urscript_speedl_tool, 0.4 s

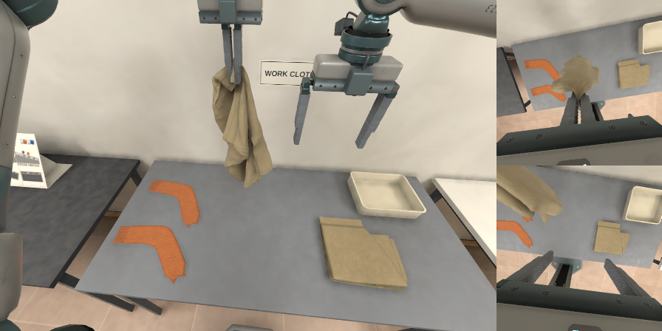R 180 267 350, 0 100 0, 100 0 -10, 128. L -36 196 517, 0 100 0, 99 0 -11, 6. Base. Head 6 45. Camera 1658, 0 71 71, 100 0 0

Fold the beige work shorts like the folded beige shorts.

speedl(in_tool([0.000, 0.000, 0.000, 0.00, 0.00, 0.00]), a=5) # right
rq_move(0) # right
speedl(in_tool([0.018, 0.018, 0.000, 0.00, -0.01, -0.68]), a=5) # left
rq_move(244) # left
set_base([0.000, 0.000, 0.000])
set_head([0.00, 0.00])
